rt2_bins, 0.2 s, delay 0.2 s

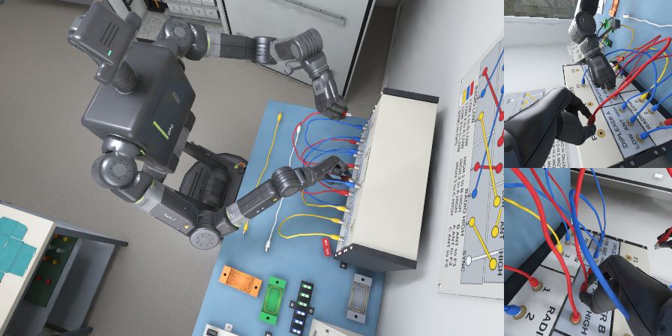R 625 -2 184, 89 -7 -45, 8 100 1, 0, tips 16 36 123, 16 57 125, 6 45 63, -10 43 56, -22 42 51. L 559 146 325, 77 2 -64, -3 100 0, 2, tips 14 -35 124, 16 -60 125, 7 -45 64, -10 -43 57, -21 -42 52. Base. Camera 529 -346 1150, -21 29 -93, 95 29 -12

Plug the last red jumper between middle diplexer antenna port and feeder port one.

0 130 128 128 128 128 128 254 129 128 128 128 128 128 128 128 128 128 128 128 128 128 128 128 128 128 128 128 128 255 128 128 128 128 128 128 128 128 128 128 128 128 128 128 128 128 128 128
